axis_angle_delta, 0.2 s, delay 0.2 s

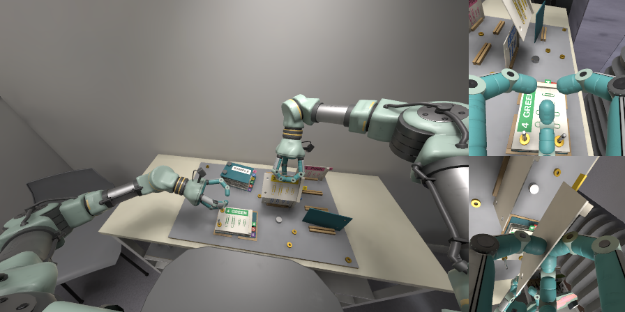R 480 -111 202, -46 -1 -89, -89 0 46, 0, tips 0 -9 132, 5 5 132, -5 5 132. L 404 80 151, -1 -95 -32, -79 -19 58, 25, tips 0 21 132, 18 -10 133, -17 -10 132. Base. Camera 109 14 629, 74 11 -67, 15 -99 0

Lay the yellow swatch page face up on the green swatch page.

right position: -4.8 8.3 -0.4; rotation: 0.01 1.00 -0.02 14.7; gripper: 1.4; thumb: 0.0 1.7 -1.4; index: -2.2 -1.4 -2.4; middle: 2.1 -1.3 -2.3
left position: 0.9 -0.6 1.7; rotation: -0.99 0.12 0.05 17.8; gripper: 2.5; thumb: 0.0 0.0 0.0; index: 0.0 0.0 0.0; middle: 0.0 0.0 0.0
base: 0.0 0.0 0.0
